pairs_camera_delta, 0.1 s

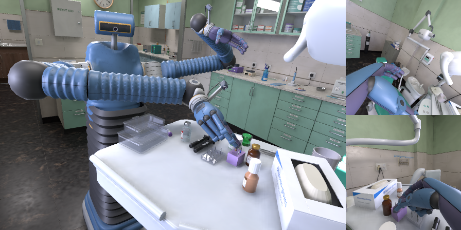R 167 74 564, 60 76 -24, -35 -1 -93, 0, tips 17 33 144, 15 62 143, 6 34 72, -9 34 61. L 254 -304 909, 13 72 -68, -96 -9 -27, 116, tips 15 27 139, 23 -111 142, 6 -111 142, -11 -112 137. Camera 306, 8 -93 -36

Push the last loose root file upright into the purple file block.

R: position x=-5 y=-11 z=-2 grip=+11 thumb thumb_x=-2 thumb_y=-10 thumb_z=+1 index index_x=+0 index_y=+2 index_z=+0 middle middle_x=+1 middle_y=+0 middle_z=+3 ring ring_x=+1 ring_y=-2 ring_z=+8 | L: position x=+0 y=+0 z=+0 rotation rx=+0.0 ry=+0.1 rz=-0.1
